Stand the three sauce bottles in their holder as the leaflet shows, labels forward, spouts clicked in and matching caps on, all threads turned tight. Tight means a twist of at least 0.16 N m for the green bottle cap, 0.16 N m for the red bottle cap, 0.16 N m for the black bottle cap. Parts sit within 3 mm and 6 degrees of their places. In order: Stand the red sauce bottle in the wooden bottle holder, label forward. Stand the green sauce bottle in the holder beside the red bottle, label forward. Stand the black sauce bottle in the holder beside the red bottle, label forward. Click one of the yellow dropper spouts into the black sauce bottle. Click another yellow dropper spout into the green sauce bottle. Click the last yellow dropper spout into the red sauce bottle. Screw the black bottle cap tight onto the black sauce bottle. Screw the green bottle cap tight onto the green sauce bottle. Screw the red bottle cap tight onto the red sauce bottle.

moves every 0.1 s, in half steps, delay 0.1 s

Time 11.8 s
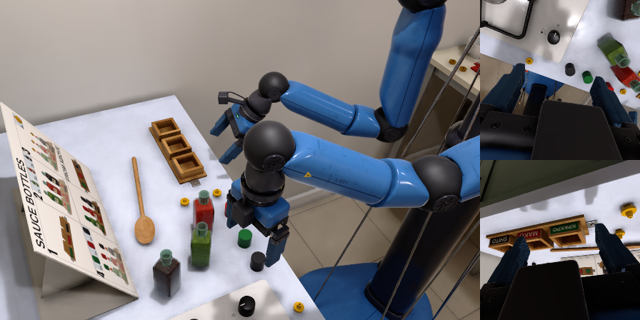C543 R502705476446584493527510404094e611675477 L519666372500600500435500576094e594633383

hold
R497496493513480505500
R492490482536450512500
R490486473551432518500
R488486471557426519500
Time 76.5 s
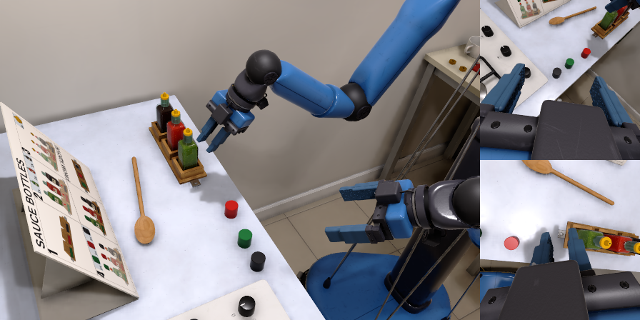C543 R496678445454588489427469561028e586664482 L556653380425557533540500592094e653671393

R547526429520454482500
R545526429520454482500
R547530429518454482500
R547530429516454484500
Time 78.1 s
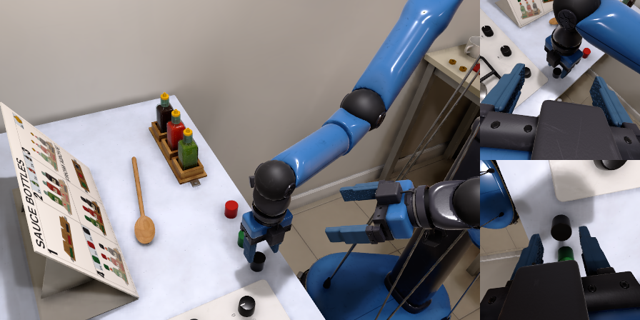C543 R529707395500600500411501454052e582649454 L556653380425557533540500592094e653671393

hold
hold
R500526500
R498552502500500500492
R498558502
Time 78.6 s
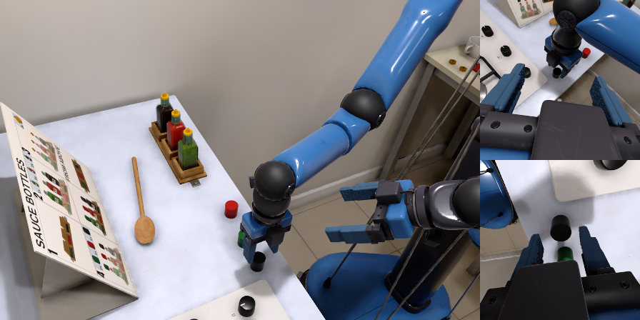C543 R529711395500600500411501454052e582649454 L556653380425557533540500592094e653671393

R498546500
R500526502
hold
hold
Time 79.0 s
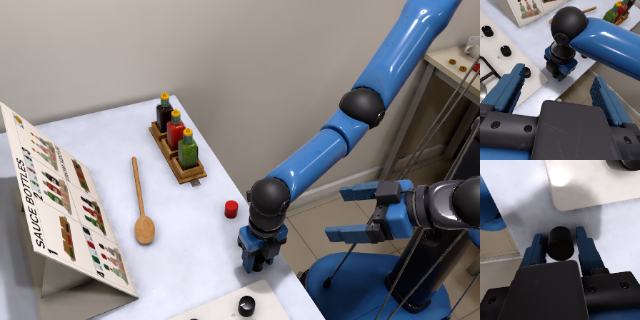C543 R528720395500600500411501454044e581648454 L556653380425557533540500592094e653671393

R502498500498500500460
R502500500500500500460
R500500500500500500467
R500500500
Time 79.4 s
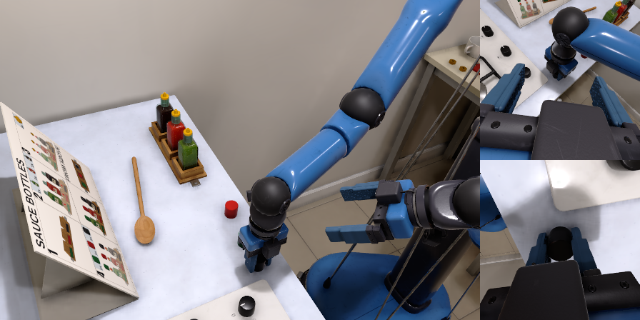C543 R528719395500600500411500454032e581648454 L556653380425557533540500592094e653671393

hold
hold
R500476502
R496450506
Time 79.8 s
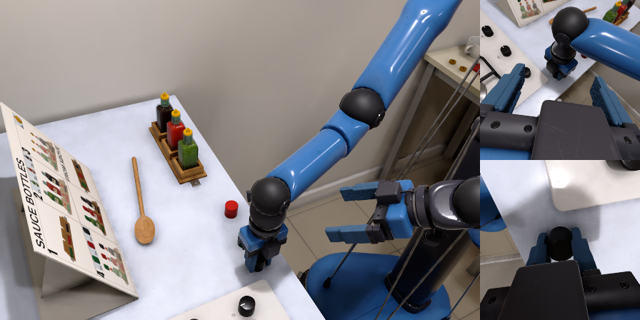C543 R528719395500600500411500454032e581648454 L556653380425557533540500592094e653671393

R480440524500496500500
R463442545500492500500
R449446565500488500500
R441450577502484500500
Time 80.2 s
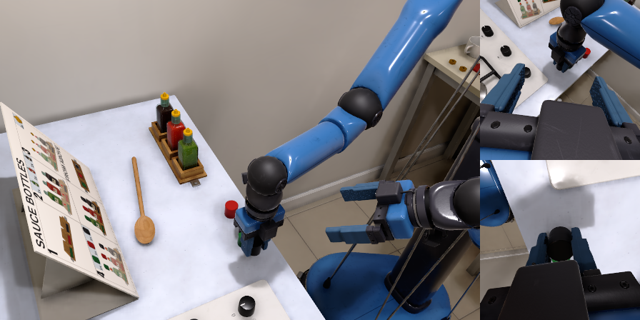C543 R524708401500600499413500451032e581650457 L556653380425557533540500592094e653671393

R437454581502482500500
R435456581500482500500
R435456581500480500500
R437458581502480500500
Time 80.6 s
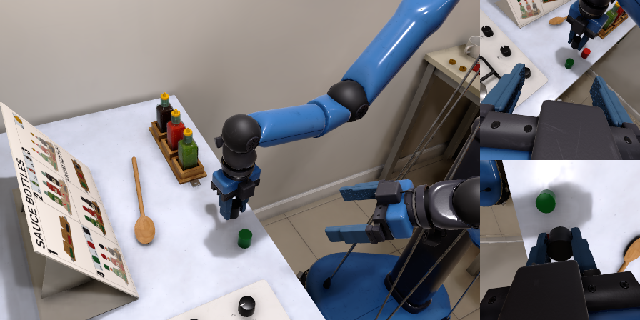C543 R510697418500600499420500440032e574650465 L556653381425557533540500592094e653671393

R439458583502478500500
R439460585500474500500
R443460587500474500500
R447460587500474500500
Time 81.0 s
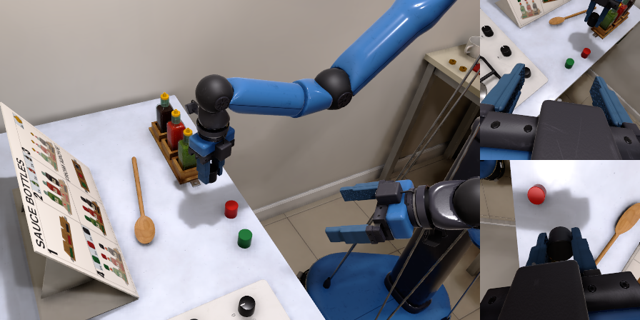C543 R496688436500600500432500427032e566647472 L556653380425557533540500592094e653671393

R449460589500474502500
R451462591502474502500
R455468595502476500500
R455472597500478500500
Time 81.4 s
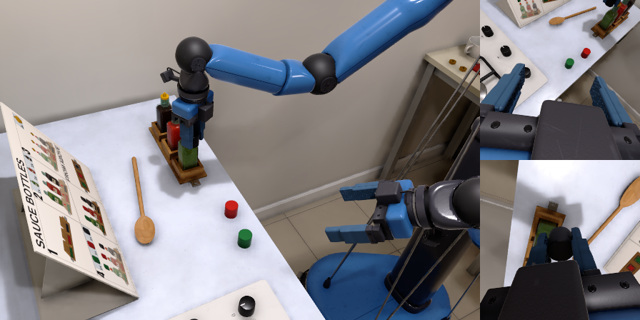C543 R485680456500600500448500415032e558642480 L556653380425557533540500592094e653671393

R454480601500480500500
R456488603500480500500
R456494603500480502500
R456502601500482502500
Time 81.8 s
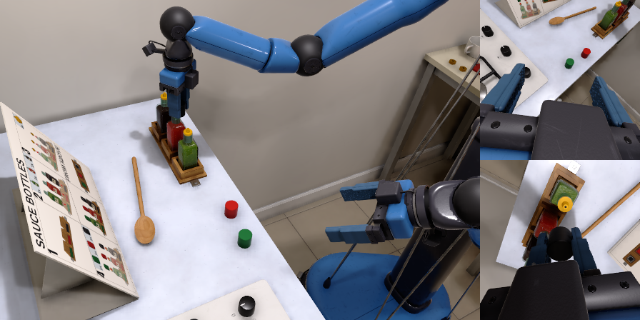C543 R475675479501600499463500407032e551636490 L556653380425557533540500592094e653671393

R459508595502484500500
R463514585502486500500
R473520562500490502500
R483524538500494502500
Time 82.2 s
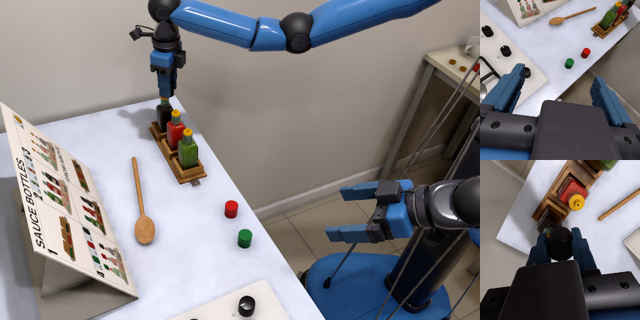C543 R466677500501600500475500403032e545627501 L556653381425557533540500592094e653671393

R492516518
hold
hold
hold
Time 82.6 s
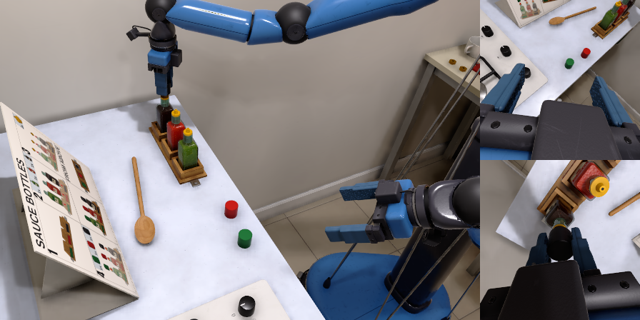C543 R463681505500600500477500403032e543624503 L556653381425557533540500592094e653671393

R502514500
R502530502
R502534502
R500530502
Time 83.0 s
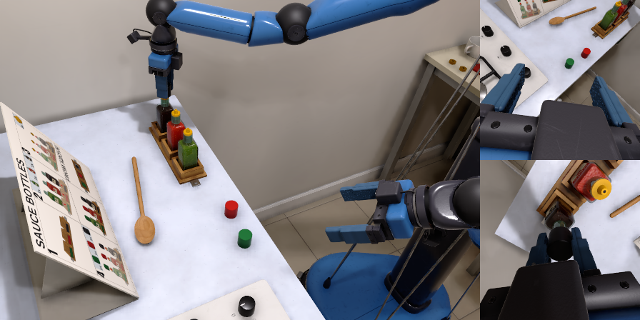C543 R464684505500600500477500403032e544625503 L556653380425557533540500592094e653671393

R500520500
hold
hold
hold
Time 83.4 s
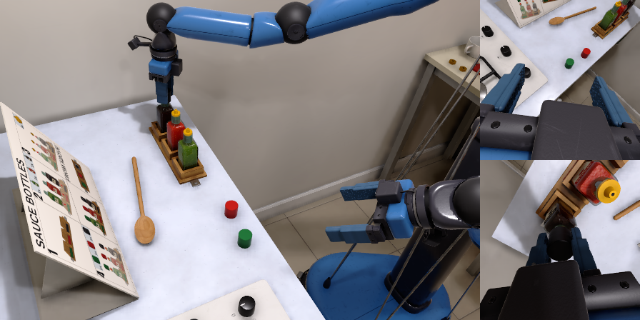C543 R464688505500600500477500403032e543624503 L556653380425557533540500592094e653671393

R500504500500548500500
R500502498500594500500
R500502498500610500500
R500502498500610500500
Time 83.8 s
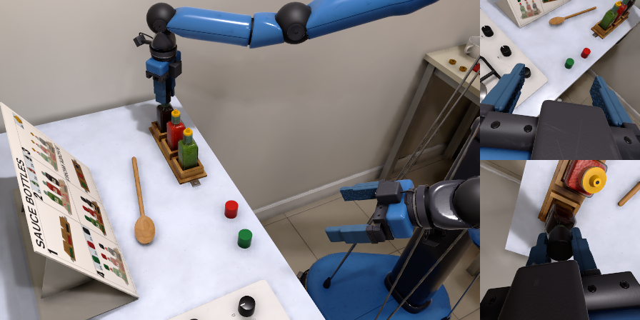C543 R464688505500600500445500416032e543624503 L556653380425557533540500592094e653671393

R500502500500612500500
R500502500500612500500
R500504500500612500500
R500504500500610500500
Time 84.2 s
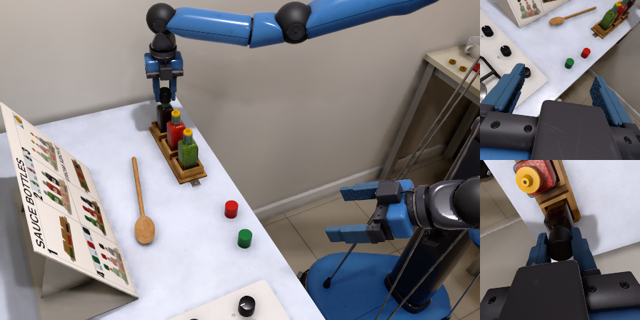C543 R463688505500600500401500485032e543624503 L556653380425557533540500592094e653671393

R500504500500612500500
R500504500500612500500
R502504500500612500500
R502504500500610500500
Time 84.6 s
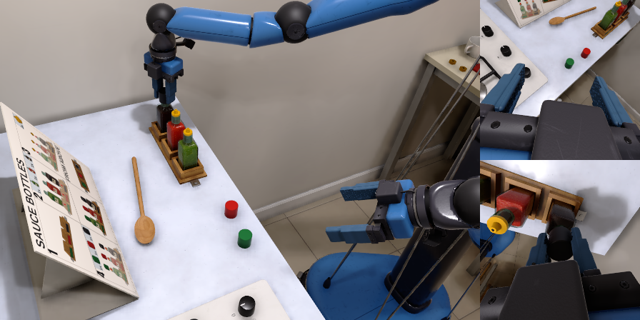C543 R463688505500600500423500563032e543624503 L556653380425557533540500592094e653671393

R502504500500610500500
R502504500498612500500
R502504500498612500500
R502504500500612498500
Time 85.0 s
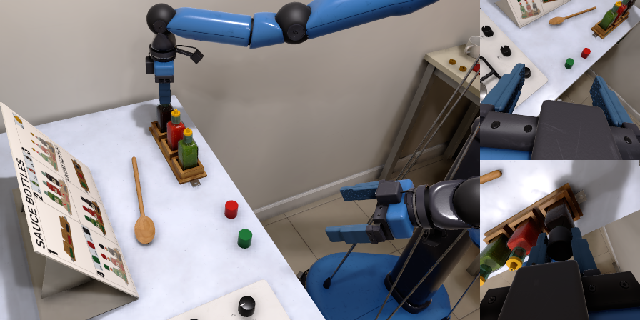C543 R463688505499600500495500600032e543624503 L556653380425557533540500592094e653671393

R502504500500612498500
R502504500498612500500
R502504500498610500500
R502504498500610500500
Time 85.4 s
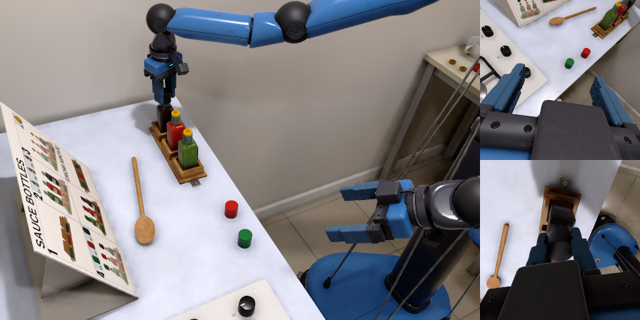C543 R463688506500600500571500570032e543624504 L556653380425557533540500592094e653671393

R502504498500612500500
R502504498498612500500
R502504498498612500500
R502504498498610500500
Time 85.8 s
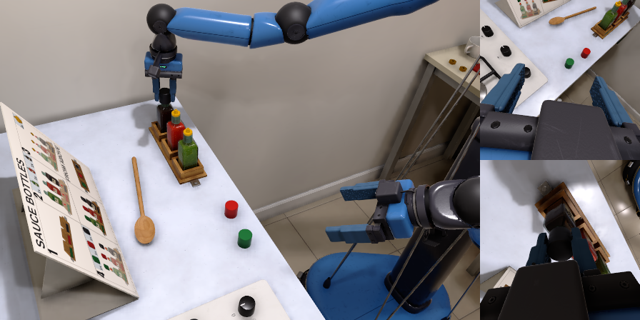C543 R463688506500600500600500493032e543624504 L556653381425557533540500592094e653671393

R502504498500612500500
R502504498500612500500
R502504498498610500500
R502504498498604500500
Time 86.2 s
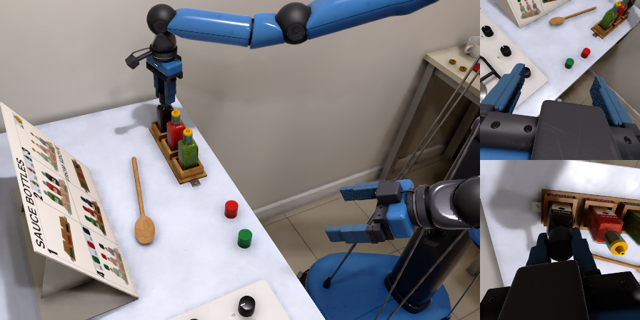C543 R464689505500600501562500422032e543624503 L556653380425557533540500592094e653671393

R500504498500566500500
hold
hold
hold
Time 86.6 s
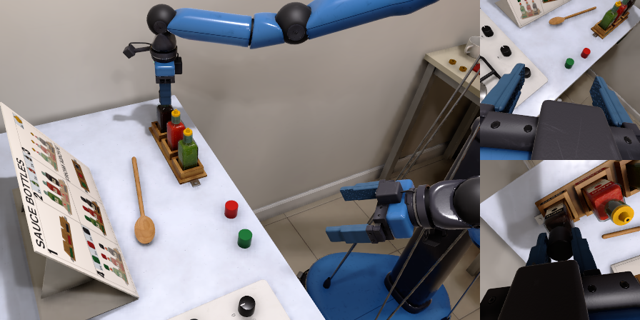C543 R464689505500600500517500401032e543624503 L556653380425557533540500592094e653671393

R502504498500500500512
hold
hold
hold
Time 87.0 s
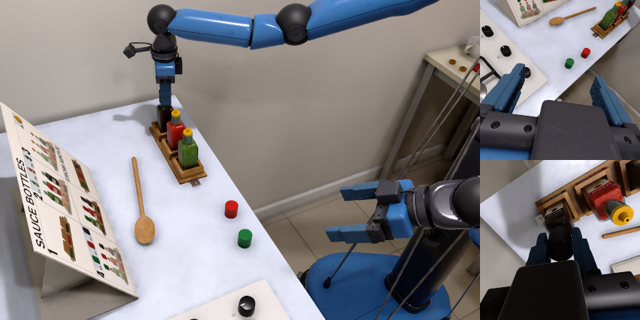C543 R464689505500600500517501401040e544625503 L556653381425557533540500592094e653671393

hold
R500498500
R500496502500474500500
R500496502500428500500
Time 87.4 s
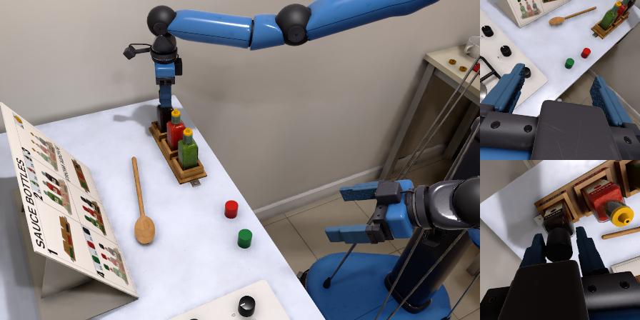C543 R464689505500600500520500402044e544625503 L556653380425557533540500592094e653671393

R500496500500398500500
R500498500500388500500
R500500500500386500500
R500500500500386498500
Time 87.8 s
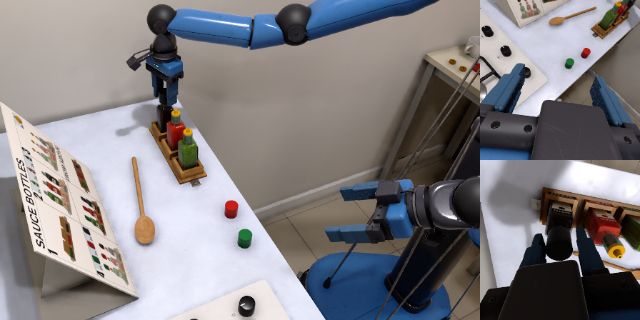C543 R464689505500600500582501443044e544625503 L556653380425557533540500592094e653671393

R500500500500386498500
R500498500500386500500
R500498500500386500500
R500498500500386500500
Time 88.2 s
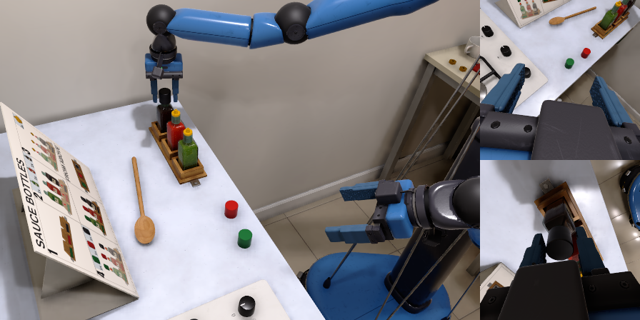C543 R464689505500600500597500525044e543624503 L556653380425557533540500592094e653671393

R500498500498384500500
R502500500500386500500
R500500500500386500500
R500500500500386500500
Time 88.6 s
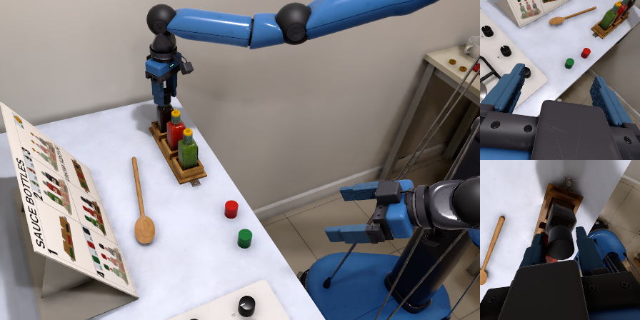C543 R464689505500600500543500590044e543624503 L556653380425557533540500592094e653671393

R500498502500386500500
R502498500500386500500
R500498500500386500500
R500500500500386500500
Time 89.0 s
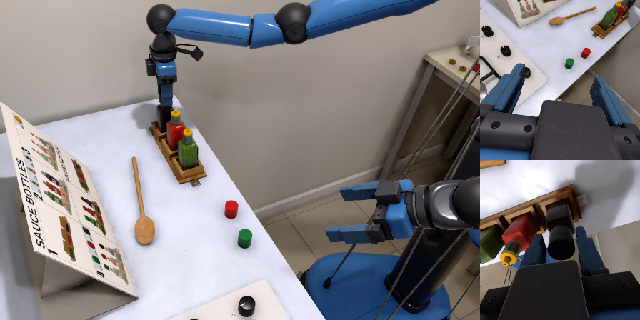C543 R464689505500600500449500586044e543624504 L556653380425557533540500592094e653671393

R500500500500386500500
R502500500500386500500
R500498500500412500460
R500500500500458500460
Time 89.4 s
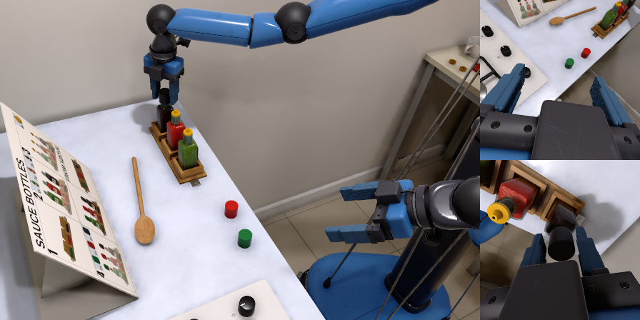C543 R464689505500600500404500529044e543624504 L556653380425557533540500592094e653671393

R500498500500490500460
hold
R500500500500500500463
R502500500
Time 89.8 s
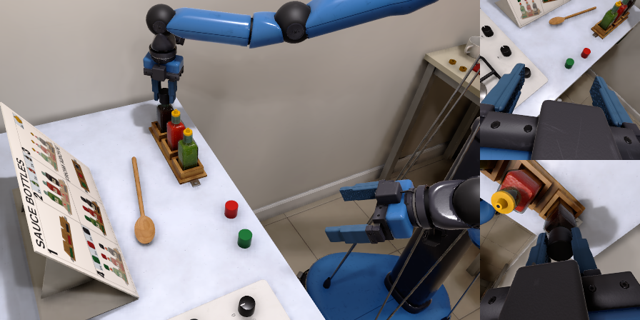C543 R463689505500600500402500519032e543623504 L556653380425557533540500592094e653671393

hold
hold
hold
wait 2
R500502500500546500500
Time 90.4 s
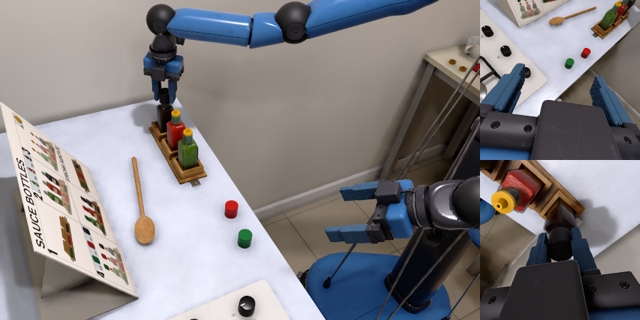C543 R464689505500600500402500519032e543624504 L556653380425557533540500592094e653671393

R500502500500592500500
R502504500500606500500
R502504500500608500500
R502504500500608500500
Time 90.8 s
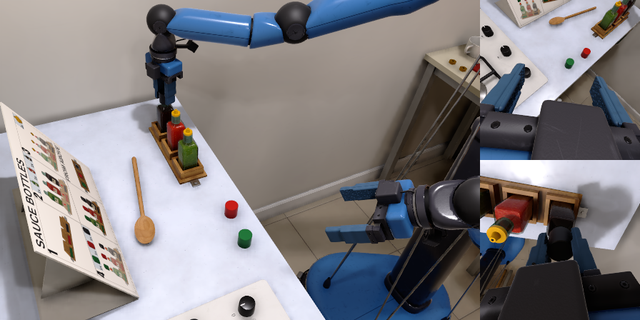C543 R463689505500600500433500574032e543624504 L556653380425557533540500592094e653671393

R502504500500608500500
R502504500500608498500
R502504500500608498500
R502504500500608498500
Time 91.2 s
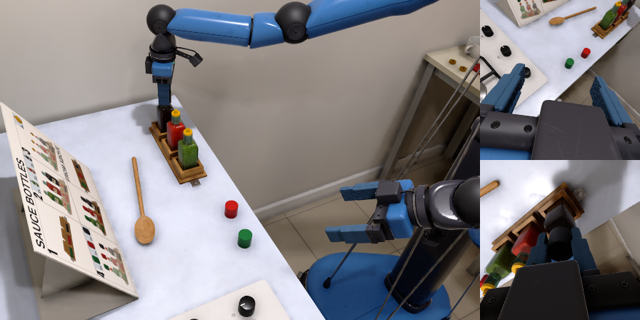C543 R463689505500600500509500600032e543624504 L556653380425557533540500592094e653671393

R504504500500608500500
R504504500500608500500
R502504498498608498500
R502504498498608498500
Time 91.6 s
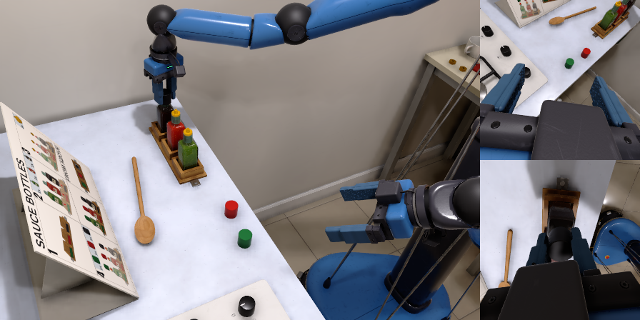C543 R463689506499600500579500561032e544625503 L556653381425557533540500592094e653671393

R502504498500608500500
R502504498500608500500
R502504498498606500500
R502504498498606500500
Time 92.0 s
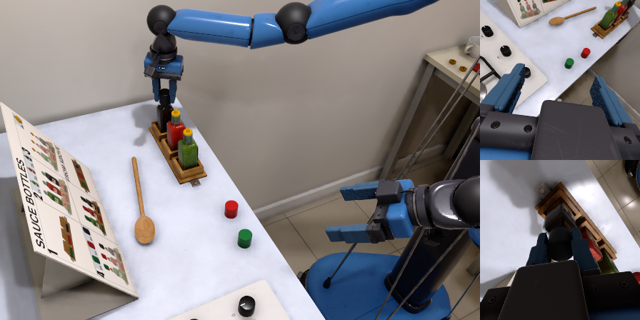C543 R463689506499600501599501484032e543624503 L556653381425557533540500592094e653671393

R502504498498608498500
R502504498498610498500
R502504498498602500500
R500504496500566500500
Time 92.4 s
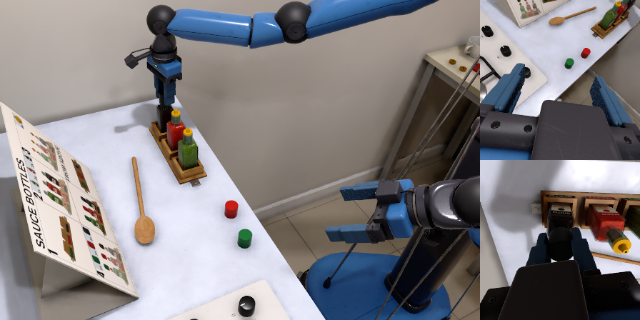C543 R463689506500600500557500418032e543624504 L556653381425557533540500592094e653671393

R502502498
hold
hold
R502502498500502500518
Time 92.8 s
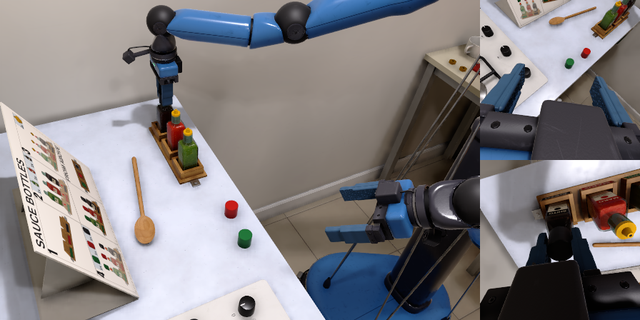C543 R463689505500600500541500409032e543624503 L556653381425557533540500592094e653671393

hold
hold
hold
hold
hold
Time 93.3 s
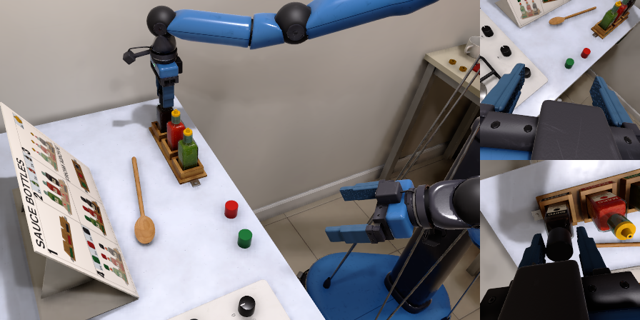C543 R464690505500600500541500409050e543624503 L556653380425557533540500592094e653671393

hold
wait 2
R500468500
R502440498500498500500
R508438480500482500500
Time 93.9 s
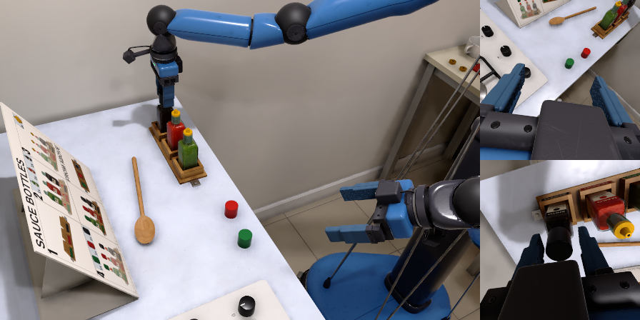C543 R463685505500600500540500409050e544625503 L556653381425557533540500592094e653671393

R517452460500462498500
R523466442500444498500
R527476428500432500500
R531488422500424500500
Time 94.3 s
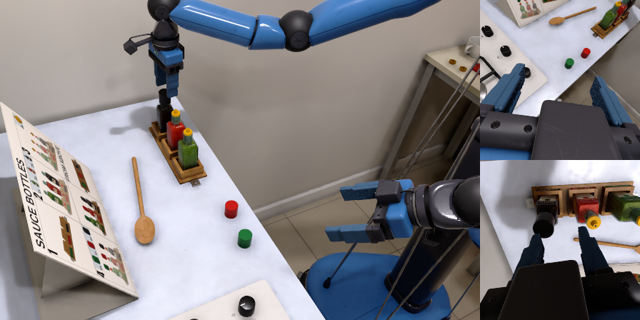C543 R466676498500600500563500422050e546628499 L556653381425557533540500592094e653671393

R531492424500422498500
R529496428500422498500
R529500430500422500500
R531506430498420500500
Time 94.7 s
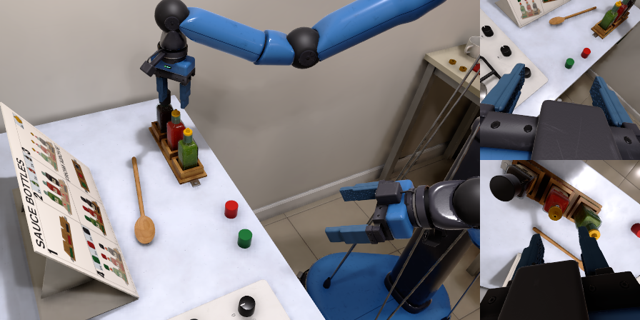C543 R473674481500600501595500470050e550634491 L556653380425557533540500592094e653671393

R531510430498420498503
R531512432500418498500
R533514434500418500500
R533516436500418500500
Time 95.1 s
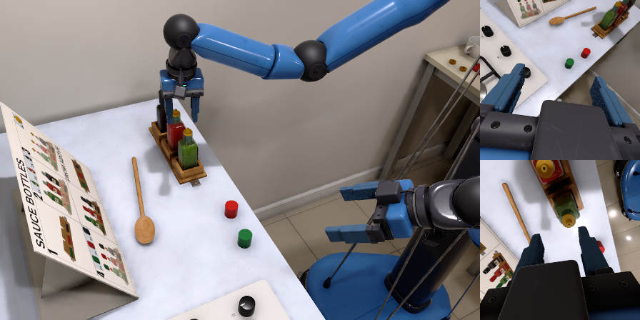C543 R480676466500600500595500531050e554639484 L556653381425557533540500592094e653671393

R533518438500416500503
R533516440500416500500
R535518441500416500500
R537518441500416498500
